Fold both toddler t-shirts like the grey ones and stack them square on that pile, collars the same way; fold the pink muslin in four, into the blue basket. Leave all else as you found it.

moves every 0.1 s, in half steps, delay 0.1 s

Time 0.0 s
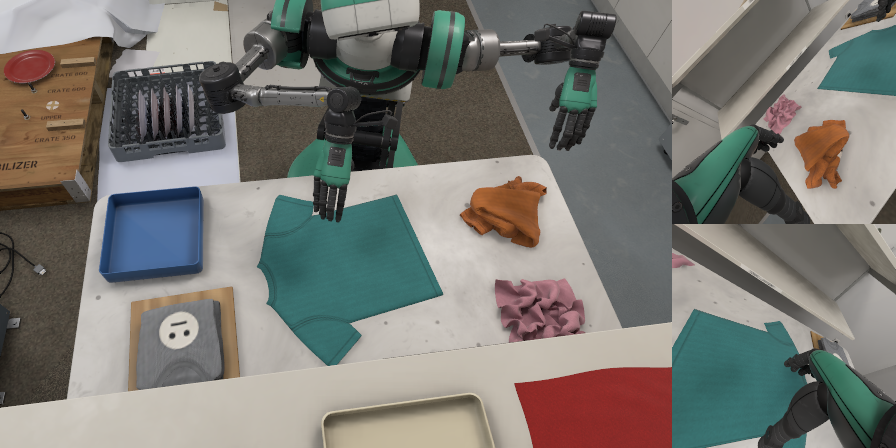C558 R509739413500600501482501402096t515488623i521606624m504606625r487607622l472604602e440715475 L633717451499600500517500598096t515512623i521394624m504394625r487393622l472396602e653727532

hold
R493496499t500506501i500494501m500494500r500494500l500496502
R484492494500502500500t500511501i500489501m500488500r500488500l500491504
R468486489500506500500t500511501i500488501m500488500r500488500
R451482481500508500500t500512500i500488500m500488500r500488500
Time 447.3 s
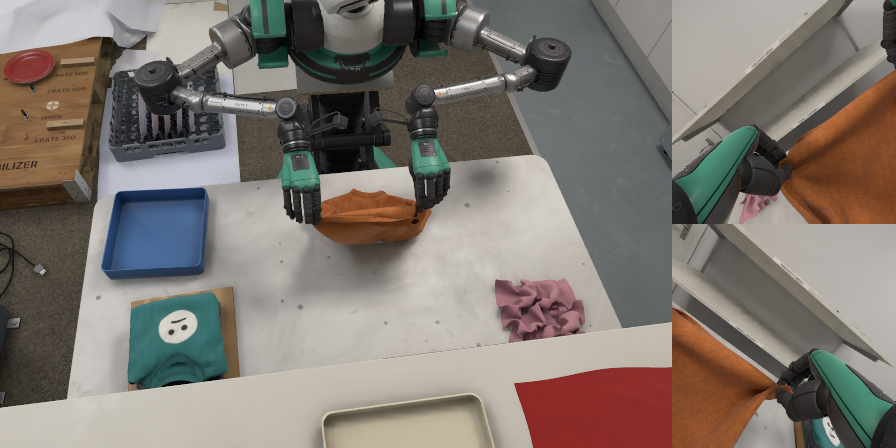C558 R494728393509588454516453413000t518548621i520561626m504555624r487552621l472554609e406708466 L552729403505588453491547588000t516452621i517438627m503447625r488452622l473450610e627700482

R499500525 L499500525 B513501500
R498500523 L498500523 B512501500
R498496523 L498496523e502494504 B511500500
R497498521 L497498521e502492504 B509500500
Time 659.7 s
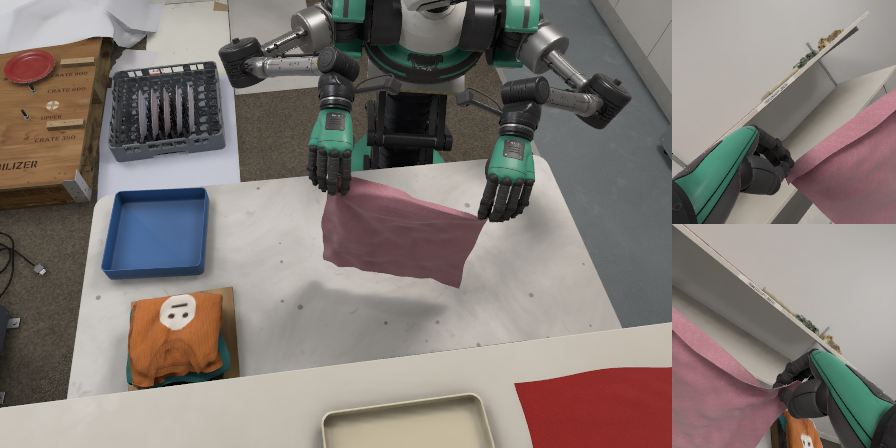C558 R505692386496588453493453412000t515551620i525554625m504556625r488551622l472553609e452700481 L571690372487588455525547585000t515447619i523445625m504445624r488448622l472446609e650700451

hold
hold
hold
hold
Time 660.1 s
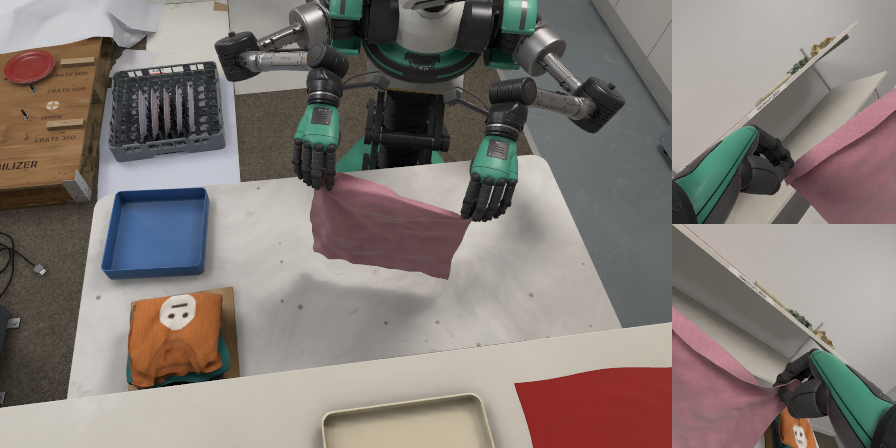C558 R500692387495588453491453412000t515551620i525554625m504556625r488551622l472553609e450700485 L566690372486588455527547584000t515447619i523445625m504445624r488448622l472446609e647700449

hold
hold
hold
hold
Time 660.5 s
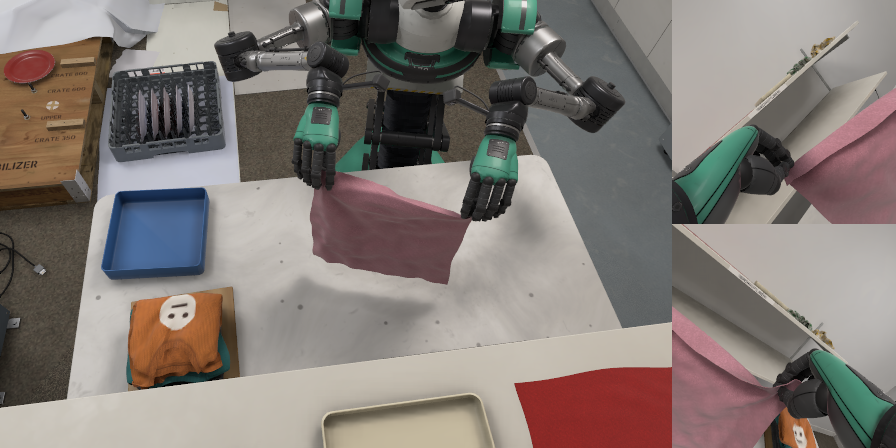C558 R500692388495588453491453412000t515551620i525554625m504556625r488551622l472553609e450700485 L566690372486588455527547584000t515447619i523445625m504445624r488448622l472446609e647700449

hold
hold
R503498505 L503498505
R506498513502502499500 L507498510
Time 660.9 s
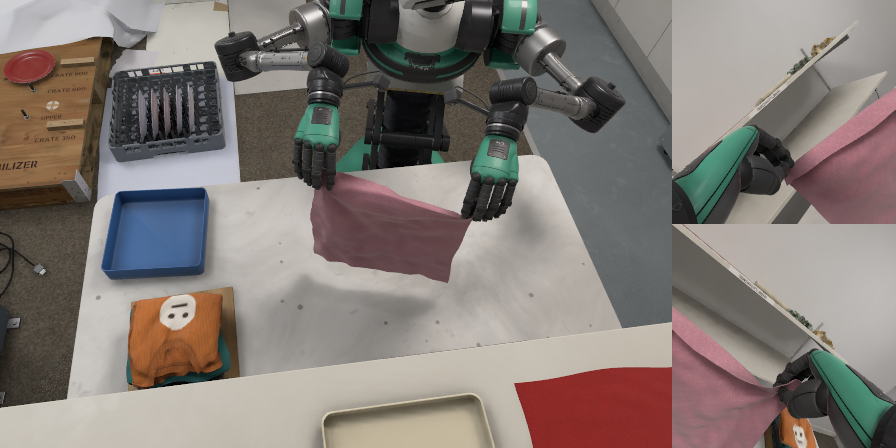C558 R500692388495588453491453412000t515551620i525554625m504556625r488551622l472553609e450700485 L566690372486588455527547584000t515447619i523445625m504445624r488448622l472446609e647700449

R510498522 L510498517500502500500
R515496526500502500500 L513496523
R515496533 L517496527500502500500
R517496536500502500500 L517498532500504500500
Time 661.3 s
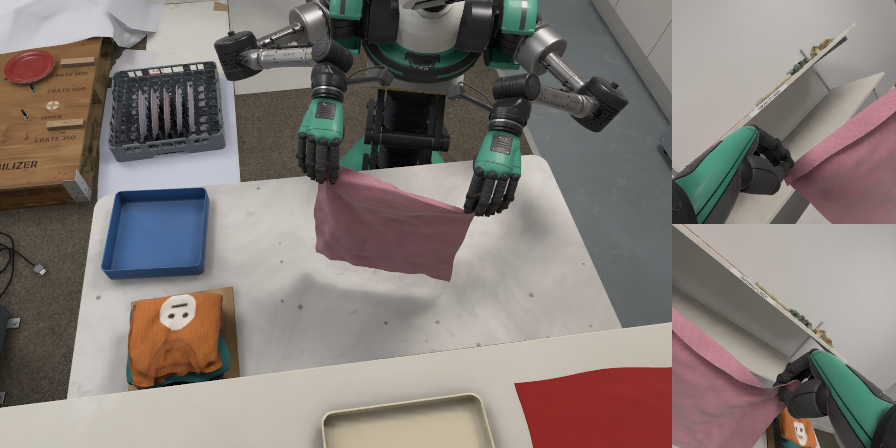C558 R502691391495588454489453412000t515551620i525554625m504556625r488551622l472553609e450700485 L568690376486588455528547584000t515447619i523445625m504445624r488448622l472446609e650701451

R518498538500504500500 L517498532
R518498538 L517496532
R518498538 L515498533502502499500
R515498537503502501500 L515500533
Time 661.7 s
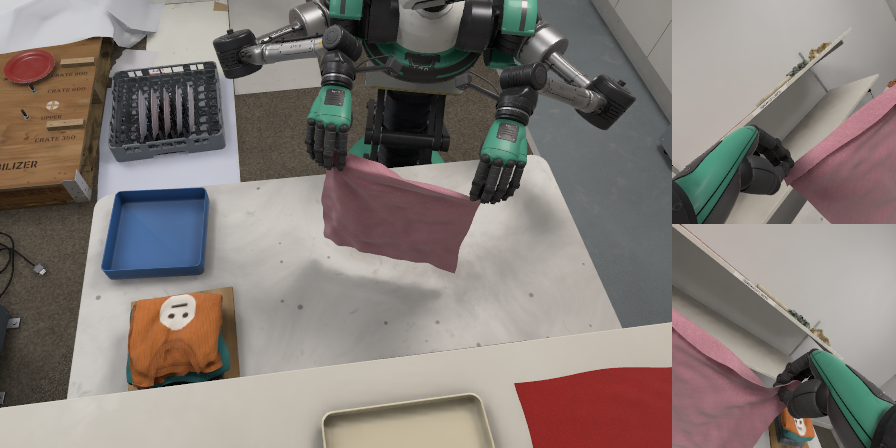C558 R506691400494588453488453413000t515551620i525554625m504556625r488551622l472553609e449700486 L572689382485588455529548583000t515447619i523445625m504445624r488448622l472446609e655702453

R515500537 L515498533500502500500
R515500537500502500500 L514498533500502500500
R514498535e494490510 L514500533
R512498534 L512498534
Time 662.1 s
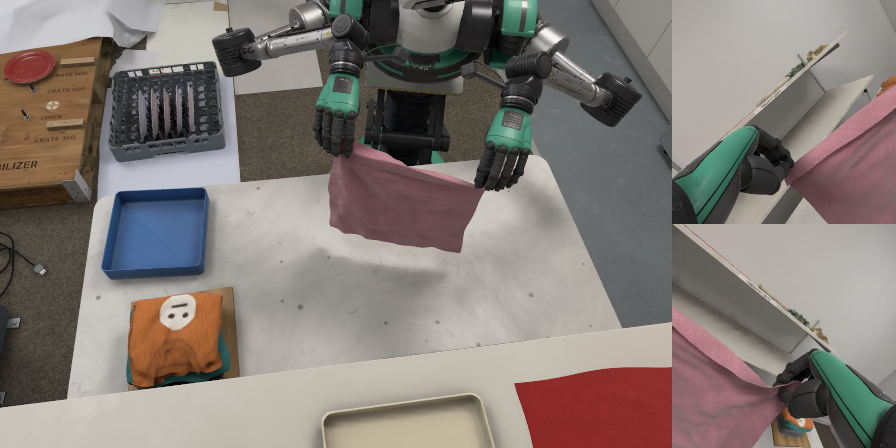C558 R510691409493588453487453413000t515551620i525554625m504556625r488551622l472553609e448698488 L575689391484588455531547582000t515447619i523445625m504445624r488448622l472446609e661702457

R513500536 L512498534e523494516
R513502536 L512502534
R512504534 L512504534
R511508532 L512508534
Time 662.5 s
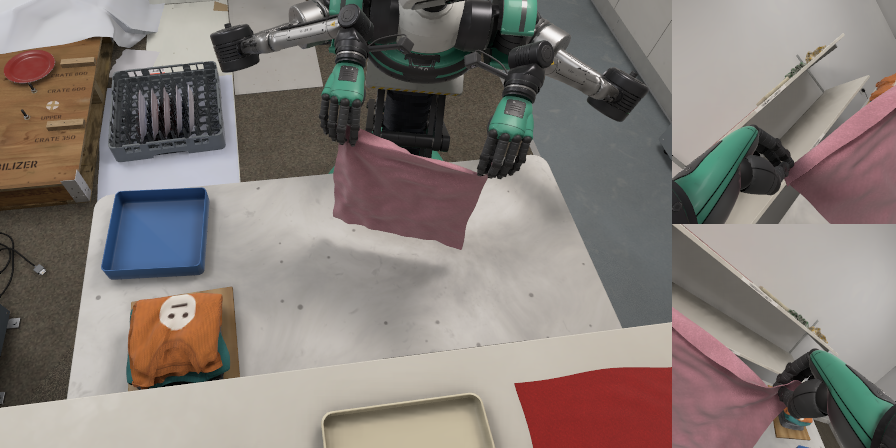C558 R512691415493588453486453413000t515551620i525554625m504556625r488551622l472553609e447698489 L577690397484588455531547582000t515447619i523445625m504445624r488448622l472446609e664702460

R508512531 L511510532
R507512528 L508510527
R506508522 L505508520
R504506514 L504506514
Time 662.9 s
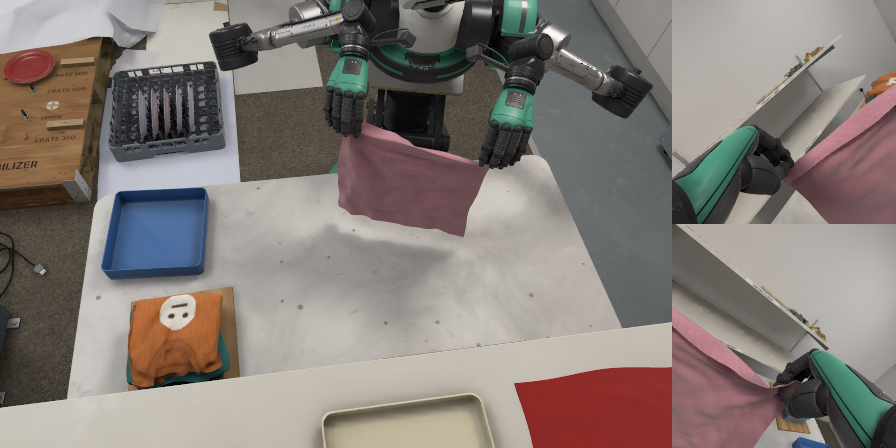C558 R514693422493588453486453413000t515551620i525554625m504556625r488551622l472553609e446698490 L579692404484588455531547582000t515447619i523445625m504445624r488448622l472446609e668702463

hold
hold
L500500500
hold
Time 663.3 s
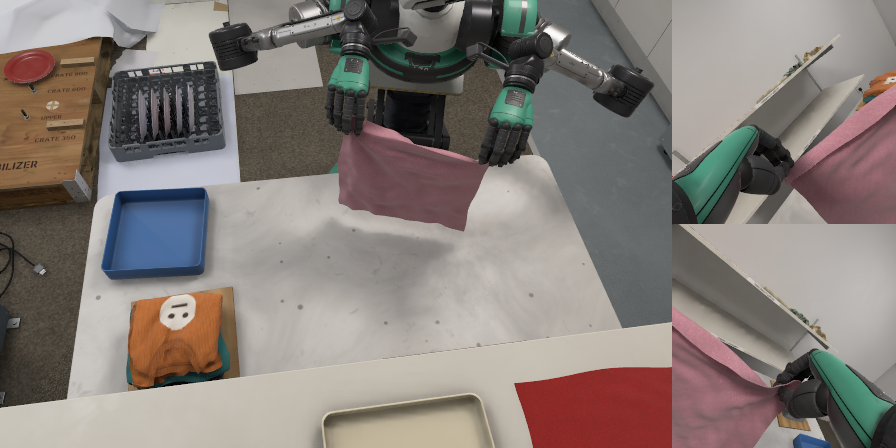C558 R515694424493588454486453413000t515551620i525554625m504556625r488551622l472553609e446698491 L580693406484588456531547583000t515447619i523445625m504445624r488448622l472446609e669703464

hold
hold
R498500501
hold
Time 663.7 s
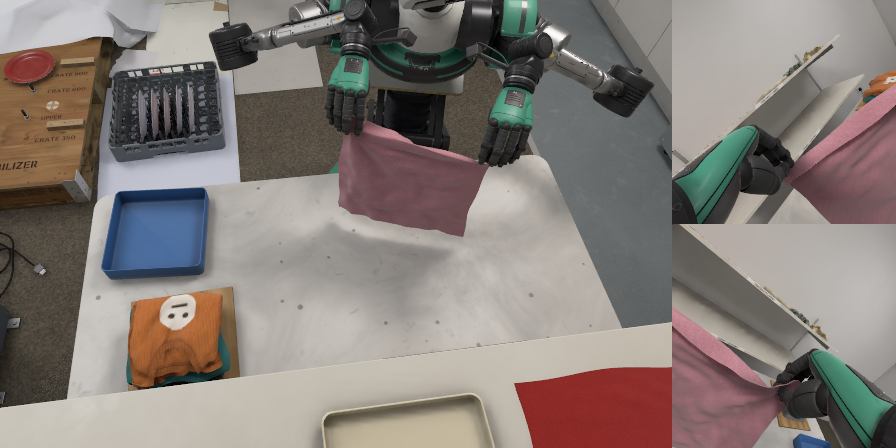C558 R515694424493588454486453413000t515551620i525554625m504556625r488551622l472553609e446698491 L580693406484588456531547583000t515447619i523445625m504445624r488448622l472446609e669703464

R499498503
R499498503
hold
hold
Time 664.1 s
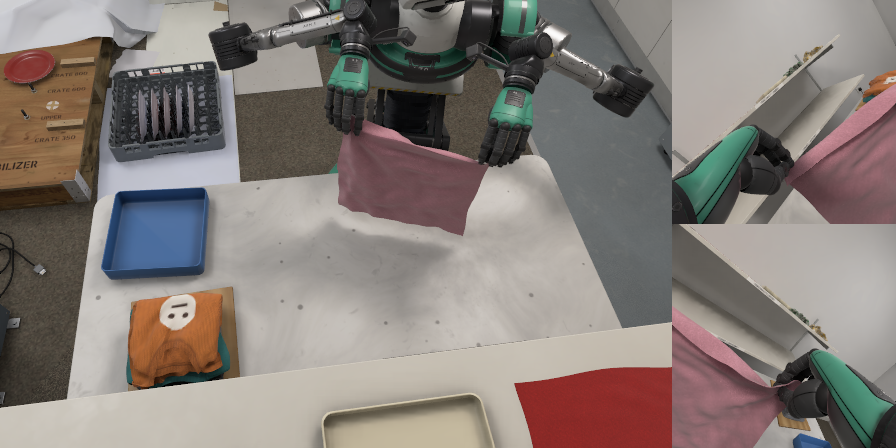C558 R514694424493588454486453413000t515551620i525554625m504556625r488551622l472553609e446698491 L580693406484588456531547583000t515447619i523445625m504445624r488448622l472446609e669703464

hold
hold
hold
hold
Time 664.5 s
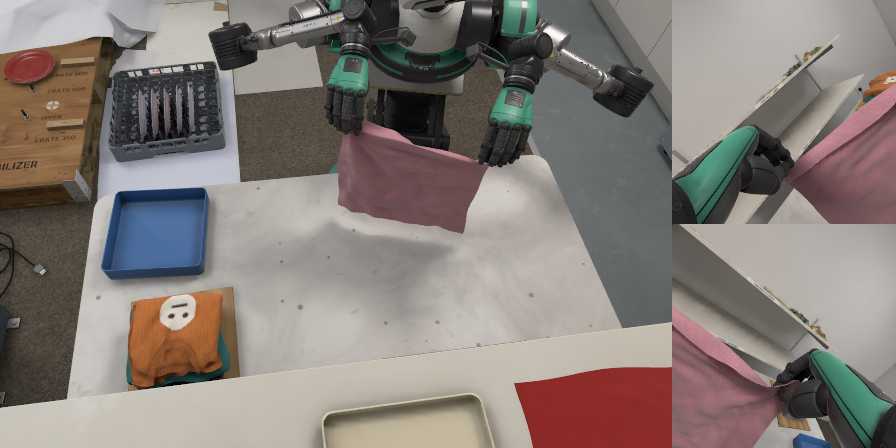C558 R514694424493588454486453413000t515551620i525554625m504556625r488551622l472553609e446698491 L580693406484588456531547583000t515447619i523445625m504445624r488448622l472446609e669703464

hold
hold
hold
R501504497 L497504499
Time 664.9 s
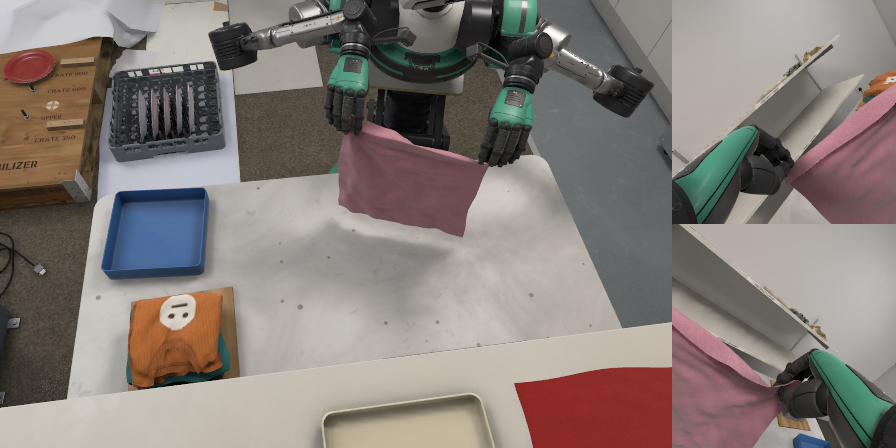C558 R514694424493588454486453413000t515551620i525554625m504556625r488551622l472553609e446698491 L580693406484588456531547583000t515447619i523445625m504445624r488448622l472446609e669703464

R501512493 L496510497500502500500
R498520490501500502500 L496520491
R496526486 L496526486
R493532481 L494532483
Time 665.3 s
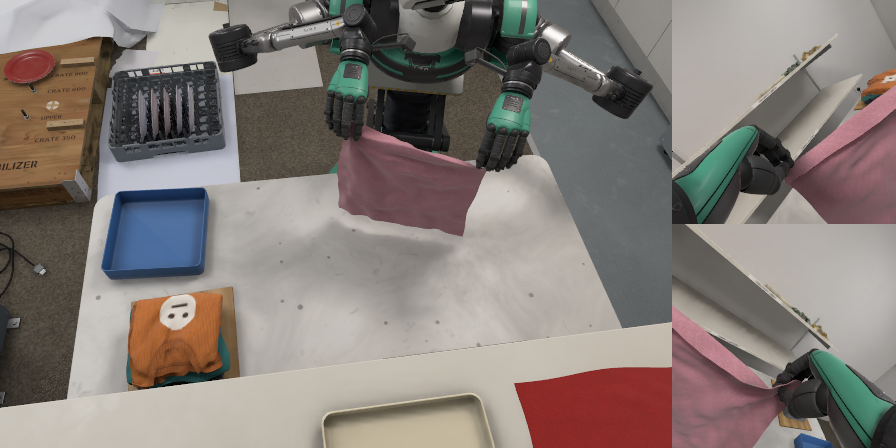C558 R514697422493589454487453412000t515551620i525554625m504556625r488551622l472553609e446699491 L579696404484588456532547582000t515447619i523445625m504445624r488448622l472446609e669704464

R492534479 L492534479
R492532477 L492534477
R492532475 L491532476
R492530473 L492530473
